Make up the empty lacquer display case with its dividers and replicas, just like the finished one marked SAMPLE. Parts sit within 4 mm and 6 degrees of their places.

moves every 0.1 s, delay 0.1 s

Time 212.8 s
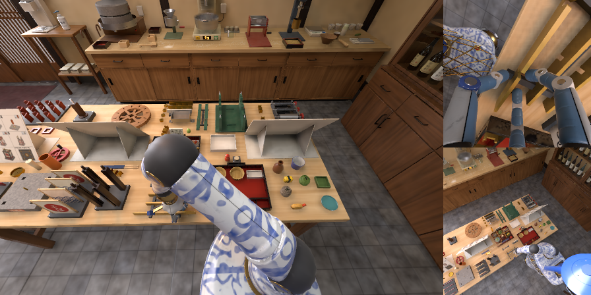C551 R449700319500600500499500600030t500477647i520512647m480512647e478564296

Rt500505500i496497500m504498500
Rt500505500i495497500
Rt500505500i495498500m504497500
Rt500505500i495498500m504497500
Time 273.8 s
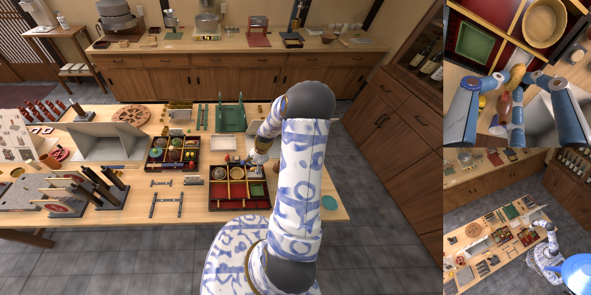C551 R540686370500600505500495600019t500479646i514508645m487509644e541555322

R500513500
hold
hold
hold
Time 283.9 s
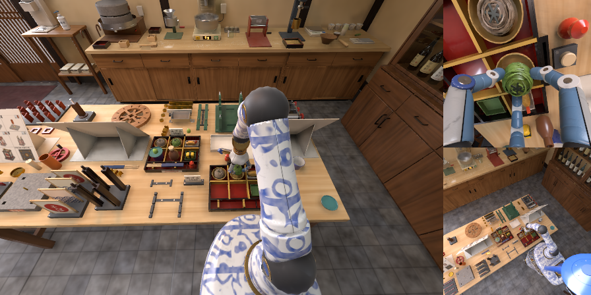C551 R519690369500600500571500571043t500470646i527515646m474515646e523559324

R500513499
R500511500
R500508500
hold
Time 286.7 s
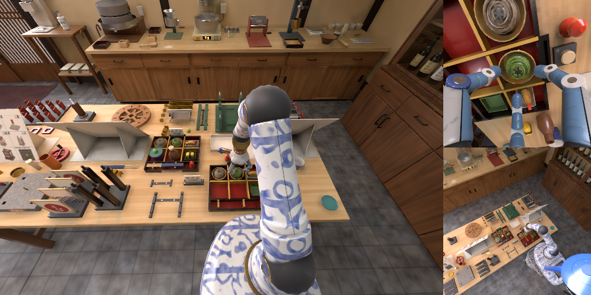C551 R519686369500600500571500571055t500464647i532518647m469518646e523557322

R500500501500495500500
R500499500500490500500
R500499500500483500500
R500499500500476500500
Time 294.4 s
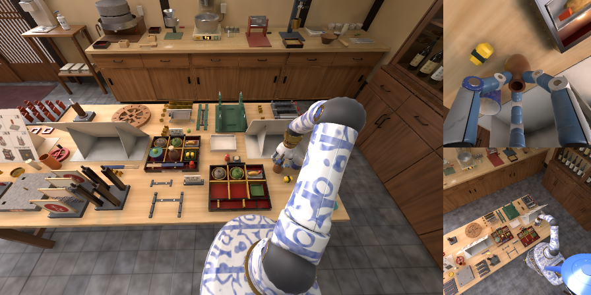C551 R576688379500600500461500592019t500482646i515509646m484508646e565565325

hold
R500491500
R500481500
R500469499
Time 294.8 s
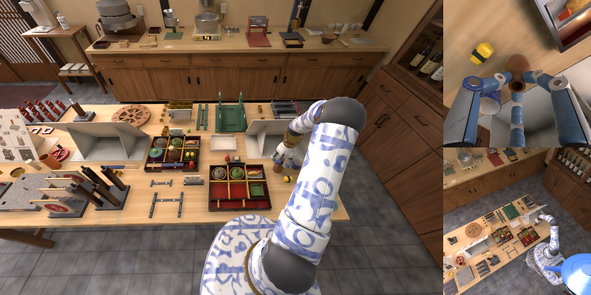C551 R576685379500600500461500592019t500482646i515509646m484508646e565563323

R498459498
R486457491500496500500
R472461483500491500500
R460471476499487500500
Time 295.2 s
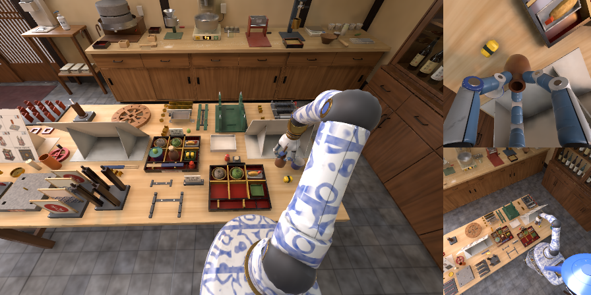C551 R571668376500600501457499590019t500482646i515509646m484508646e559551313

R453484472499484500500
R449493471499483500500i485490491
R448497470499483501500
R449500470499483501500
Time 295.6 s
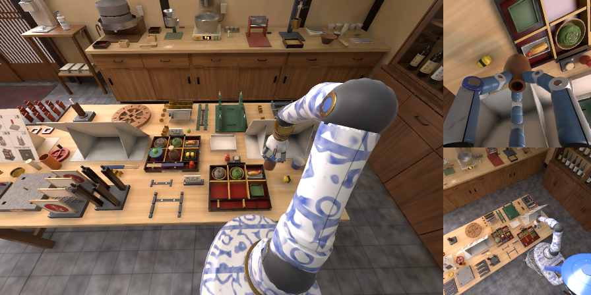C551 R551662364501600501437500577019t500482646i515509646m484508646e550542303

R451504471499483501500
R452508472499484501500
R456513474499485500500
R465521479499488500500
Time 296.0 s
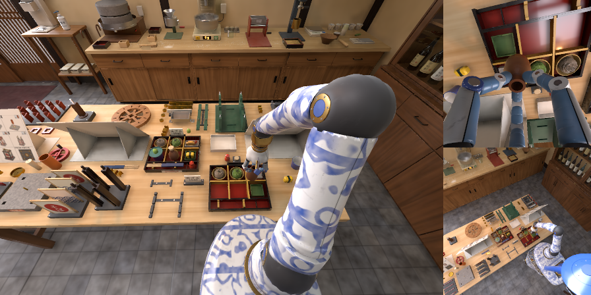C551 R529664351500600500419500559019t500482646i515509646m484509646e542539300

R473527485499491501500
R485525492500495501500
R495519497
R500510499
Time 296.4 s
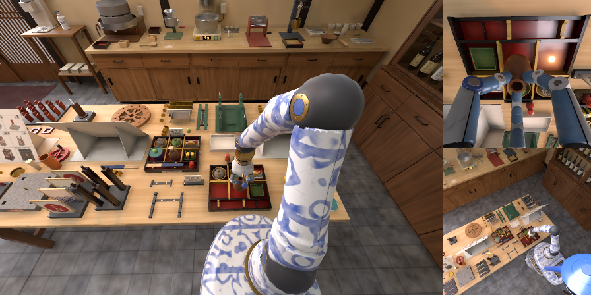C551 R520675345500600500413500550019t500482646i515509646m484509646e538543307

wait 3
R500500500
hold
hold
R500506501
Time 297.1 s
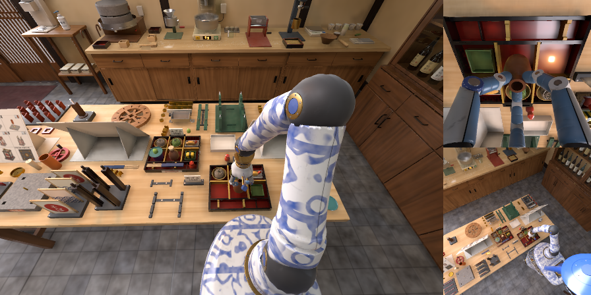C551 R520677345500600500413500550019t500482646i515509646m484509646e538544308

R499513502501500499500
R499516502
R500517500
R500514499
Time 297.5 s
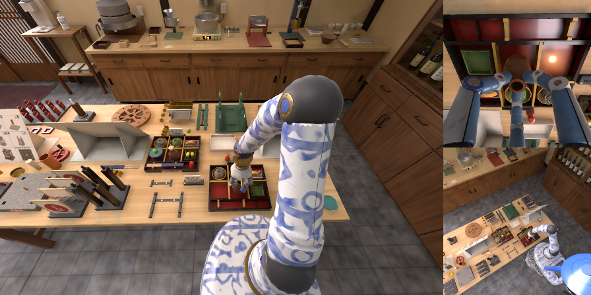C551 R519683346501600501413500550019t500482646i515509646m484509646e536548313

R500509500
R500504500
hold
hold
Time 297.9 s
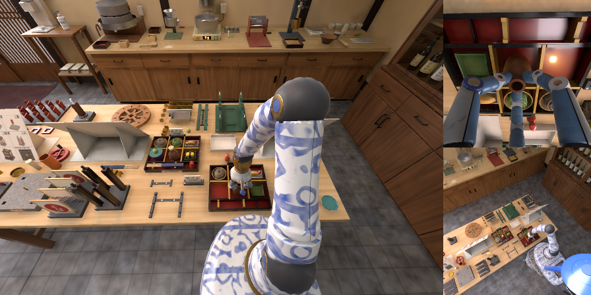C551 R519686346501600501413500550019t500482646i515509646m484509646e535549315

R500500500t500509496i489492494m512493493
Rt500503499i496497498m504498498
Rt500499500i501500500m499500500
R500501500t500499500i501501500m499501500
Rt500498500i501501500m499501500
R500499500t500498500i502501500m498501500
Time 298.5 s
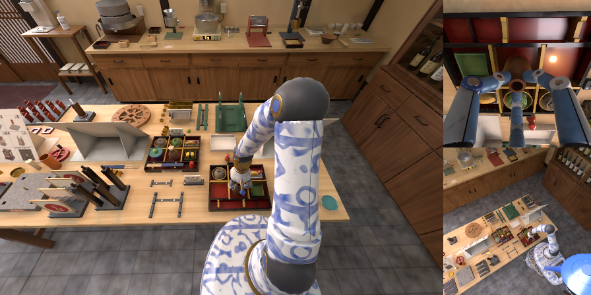C551 R519686346501600501413500550023t500480646i517510646m482510646e535549316

R501491500t500496500i503502500m497502500
R501483500t500498500
R500480499t500498500i502501500
R500481499t500498500i502501500m498501500
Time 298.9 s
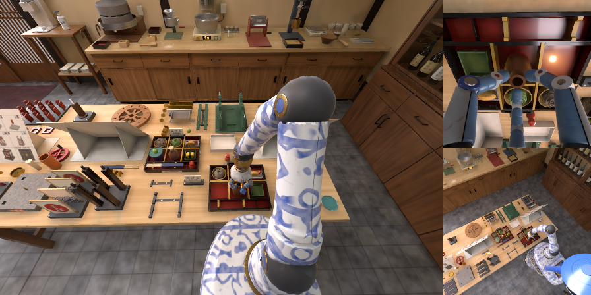C551 R519681346501600501413500550030t500477646i520511646m480511646e536546311

R500489500
R500496500499500500500
hold
hold
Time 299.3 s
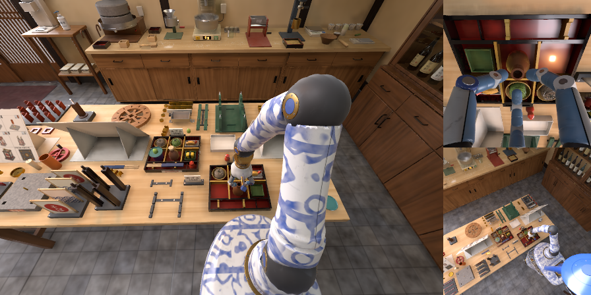C551 R519677346501600500413501550033t500475646i521512646m478512646e538544308

hold
R501500510t500496500i504502500m497502500
R501500521
R501500536
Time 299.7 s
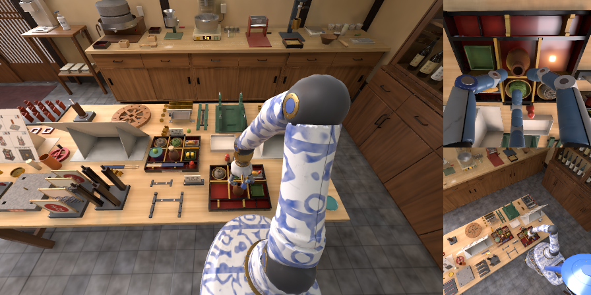C551 R520677350501600500413501550039t500472646i524514646m476513646e538546311

R502500548
R503502556
R503504561e509529531
R502509560
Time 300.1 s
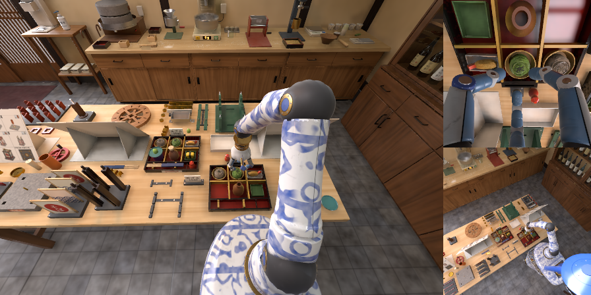C551 R520678374501600499413501550041t500471646i525514646m475514646e542556323

R502515555
R501525545501500501500
R501532533
R501530518
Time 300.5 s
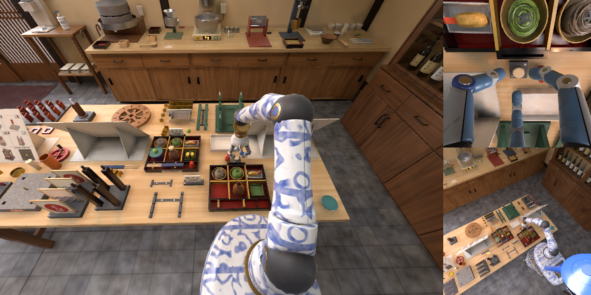C551 R521688394499600499413500550041t500471646i525514646m475514646e542573336

R500523506
R500512500
hold
hold
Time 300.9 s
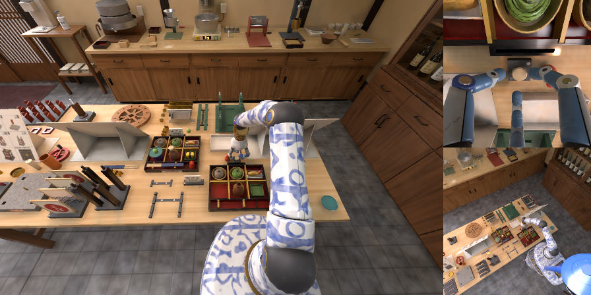C551 R521695396499600500413500550041t500471646i525514646m475514646e542578338

hold
R498505499
R497511498
R498513499
